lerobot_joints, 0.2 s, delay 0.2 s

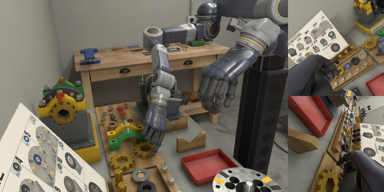R joints -8 84 -110 66 61 -31 7, 527 196 37, 42 -5 -90, 15 99 1, 55, tips 15 -1 125, 15 94 126, 6 44 74, -10 40 66, -21 39 60. L joints 94 90 -64 106 89 -79 13, 419 411 269, 0 0 -100, -100 0 0, 34, tips 15 -22 124, 21 -71 125, 4 -71 125, -13 -72 122, -28 -74 109. Torso joints 590. Base. Camera 720 835 505, -25 -89 -39, -96 29 -5
{"right_j1.pos": -8.5, "right_j2.pos": 83.9, "right_j3.pos": -110.2, "right_j4.pos": 65.5, "right_j5.pos": 61.2, "right_j6.pos": -30.6, "right_j7.pos": 6.6, "right_grip.pos": 57, "right_thumb_x.pos": 15.2, "right_thumb_y.pos": -1.1, "right_thumb_z.pos": 124.6, "right_index_x.pos": 15.4, "right_index_y.pos": 94.1, "right_index_z.pos": 125.5, "right_middle_x.pos": 6.1, "right_middle_y.pos": 44.1, "right_middle_z.pos": 73.7, "right_ring_x.pos": -9.8, "right_ring_y.pos": 40.0, "right_ring_z.pos": 66.2, "right_little_x.pos": -21.4, "right_little_y.pos": 39.3, "right_little_z.pos": 59.5, "left_j1.pos": 93.6, "left_j2.pos": 89.9, "left_j3.pos": -63.9, "left_j4.pos": 106.0, "left_j5.pos": 88.8, "left_j6.pos": -79.1, "left_j7.pos": 12.9, "left_grip.pos": 35, "left_thumb_x.pos": 14.9, "left_thumb_y.pos": -22.4, "left_thumb_z.pos": 124.5, "left_index_x.pos": 20.7, "left_index_y.pos": -71.2, "left_index_z.pos": 125.0, "left_middle_x.pos": 4.2, "left_middle_y.pos": -71.0, "left_middle_z.pos": 125.2, "left_ring_x.pos": -12.8, "left_ring_y.pos": -71.9, "left_ring_z.pos": 121.7, "left_little_x.pos": -28.0, "left_little_y.pos": -74.0, "left_little_z.pos": 109.3, "t1.pos": 590.4, "forward.pos": 0.0, "left.pos": 0.0, "turn_left.pos": 0.0}

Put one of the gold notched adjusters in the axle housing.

{"right_j1.pos": -7.7, "right_j2.pos": 83.9, "right_j3.pos": -110.3, "right_j4.pos": 66.4, "right_j5.pos": 61.7, "right_j6.pos": -30.2, "right_j7.pos": 5.8, "right_grip.pos": 58, "right_thumb_x.pos": 15.3, "right_thumb_y.pos": -1.0, "right_thumb_z.pos": 124.7, "right_index_x.pos": 15.4, "right_index_y.pos": 94.3, "right_index_z.pos": 125.5, "right_middle_x.pos": 6.1, "right_middle_y.pos": 44.0, "right_middle_z.pos": 73.3, "right_ring_x.pos": -9.8, "right_ring_y.pos": 39.9, "right_ring_z.pos": 66.2, "right_little_x.pos": -20.9, "right_little_y.pos": 39.1, "right_little_z.pos": 58.9, "left_j1.pos": 93.6, "left_j2.pos": 89.9, "left_j3.pos": -63.9, "left_j4.pos": 106.0, "left_j5.pos": 88.8, "left_j6.pos": -79.1, "left_j7.pos": 12.9, "left_grip.pos": 35, "left_thumb_x.pos": 14.6, "left_thumb_y.pos": -22.4, "left_thumb_z.pos": 124.5, "left_index_x.pos": 20.6, "left_index_y.pos": -71.3, "left_index_z.pos": 125.0, "left_middle_x.pos": 4.3, "left_middle_y.pos": -71.1, "left_middle_z.pos": 125.1, "left_ring_x.pos": -12.8, "left_ring_y.pos": -72.0, "left_ring_z.pos": 121.7, "left_little_x.pos": -28.0, "left_little_y.pos": -73.7, "left_little_z.pos": 109.3, "t1.pos": 590.4, "forward.pos": 0.0, "left.pos": 0.0, "turn_left.pos": 0.0}
